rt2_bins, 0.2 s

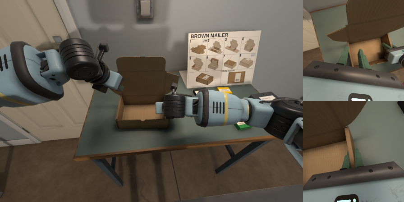R 567 -121 31, 60 -5 -79, -8 -100 0, 9. L 574 87 184, 51 -19 -84, -47 -88 -9, 29. Base. Head -6 47. Camera 186 -8 504, 68 -7 -73, -11 -99 0

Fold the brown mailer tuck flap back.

0 128 128 128 128 128 128 255 129 122 153 142 134 79 182 128 128 128 128 128
